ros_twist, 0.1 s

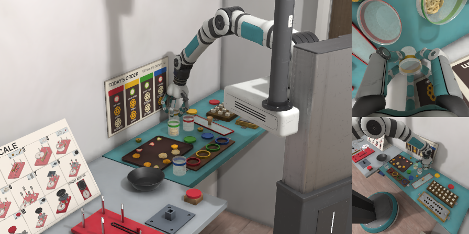R 790 21 64, 19 8 -98, 90 39 21, 48, tips 0 -32 146, 30 -10 146, 18 26 147, -19 26 146, -31 -10 146. Base. Camera -1065 1154 971, 78 -48 -40, -53 -85 -1

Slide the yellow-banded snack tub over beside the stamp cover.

twist: {linear: {x: -0.027, y: -0.079, z: 0.002}, angular: {x: 0.00, y: 0.00, z: 0.00}}
gripper: {position: 0.033}
thumb: {thumb_x: 0.000, thumb_y: 0.000, thumb_z: 0.000}
index: {index_x: 0.000, index_y: 0.000, index_z: 0.000}
middle: {middle_x: 0.000, middle_y: 0.000, middle_z: 0.000}
ring: {ring_x: 0.000, ring_y: 0.000, ring_z: 0.000}
little: {little_x: 0.000, little_y: 0.000, little_z: 0.000}
cmd_vel: {linear: {x: 0.000, y: 0.000}, angular: {z: 0.00}}
